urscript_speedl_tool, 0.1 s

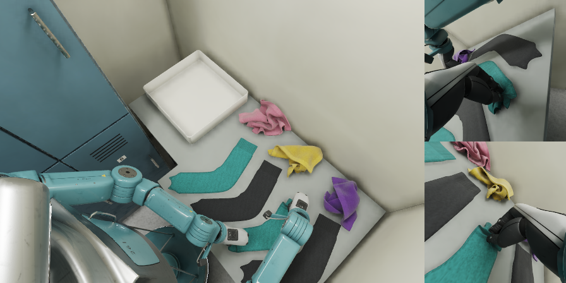R 234 926 162, 0 100 0, 57 0 82, 0, tips 15 37 125, 21 49 125, 5 49 125. L 21 925 50, 0 100 0, -100 0 0, 0, tips 14 -37 126, 22 -50 126, 5 -50 125. Base. Camera 1744, -6 90 43, 100 7 0

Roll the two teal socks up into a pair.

speedl(in_tool([0.015, 0.007, -0.098, 0.00, 0.00, 0.00]), a=5) # right
rq_move(255) # right
set_thumb([0.000, 0.000, 0.000]) # right
set_index([0.000, 0.000, 0.000]) # right
set_middle([0.000, 0.000, 0.000]) # right
speedl(in_tool([-0.010, 0.010, -0.095, 0.00, 0.00, 0.00]), a=5) # left
rq_move(255) # left
set_thumb([0.000, 0.000, 0.000]) # left
set_index([0.000, 0.000, 0.000]) # left
set_middle([0.000, 0.000, 0.000]) # left
set_base([0.000, 0.000, 0.00])
